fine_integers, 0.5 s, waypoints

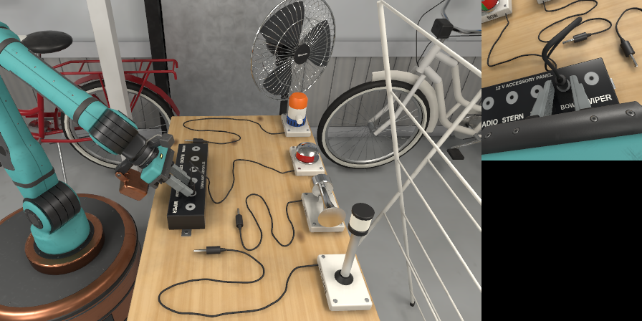R 574 -115 72, 69 10 -72, 15 -99 0, 28. Camera 802 -805 688, -11 80 -60, 99 14 1
57422,-11543,7242,-28544,-2091,-11551,2838

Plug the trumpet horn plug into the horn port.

56984,-12269,18070,-26822,-11113,-12324,2838
